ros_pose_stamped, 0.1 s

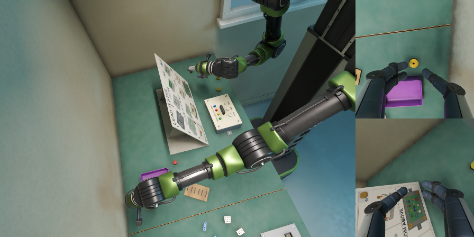R 342 -333 122, 15 -64 -75, -82 34 -46, 29, tips 0 -23 145, 12 23 147, -12 22 147. L 800 173 57, 0 0 -100, 94 -34 0, 28, tips 0 23 145, 12 -22 147, -12 -22 147. Base. Camera 656 374 926, -13 -51 -85, -92 38 -9
right_pose: {position: {x: 0.3420, y: -0.3331, z: 0.1217}, orientation: {x: 0.464, y: -0.813, z: 0.337, w: 0.100}}
right_gripper: {position: 0.0289}
right_thumb: {thumb_x: 0.0000, thumb_y: -0.0234, thumb_z: 0.1454}
right_index: {index_x: 0.0115, index_y: 0.0227, index_z: 0.1468}
right_middle: {middle_x: -0.0115, middle_y: 0.0224, middle_z: 0.1469}
left_pose: {position: {x: 0.7999, y: 0.1726, z: 0.0572}, orientation: {x: -0.819, y: -0.574, z: -0.001, w: 0.001}}
left_gripper: {position: 0.0284}
left_thumb: {thumb_x: 0.0000, thumb_y: 0.0231, thumb_z: 0.1451}
left_index: {index_x: 0.0115, index_y: -0.0224, index_z: 0.1469}
left_middle: {middle_x: -0.0115, middle_y: -0.0223, middle_z: 0.1466}
base: {forward: 0.0000, left: 0.0000, turn_left: 0.000}

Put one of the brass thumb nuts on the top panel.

right_pose: {position: {x: 0.3420, y: -0.3335, z: 0.1170}, orientation: {x: 0.464, y: -0.813, z: 0.337, w: 0.100}}
right_gripper: {position: 0.0286}
right_thumb: {thumb_x: 0.0000, thumb_y: -0.0231, thumb_z: 0.1453}
right_index: {index_x: 0.0115, index_y: 0.0230, index_z: 0.1467}
right_middle: {middle_x: -0.0115, middle_y: 0.0225, middle_z: 0.1468}
left_pose: {position: {x: 0.7991, y: 0.1721, z: 0.0516}, orientation: {x: -0.819, y: -0.574, z: 0.000, w: 0.001}}
left_thumb: {thumb_x: 0.0000, thumb_y: 0.0232, thumb_z: 0.1451}
left_index: {index_x: 0.0115, index_y: -0.0225, index_z: 0.1468}
left_middle: {middle_x: -0.0115, middle_y: -0.0224, middle_z: 0.1465}
base: {forward: 0.0000, left: -0.0001, turn_left: 0.000}
